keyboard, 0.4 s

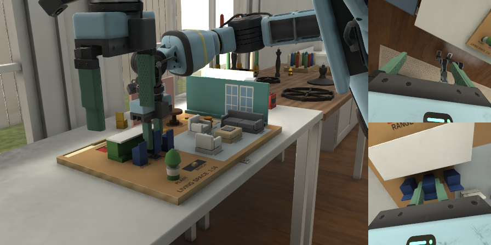R -89 335 907, 1 100 0, 59 0 81, 27. L -82 123 468, 0 100 -1, 41 1 91, 110. Base. Camera 393, -1 30 95, 100 3 0

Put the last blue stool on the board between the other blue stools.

R> f10 s1 x10
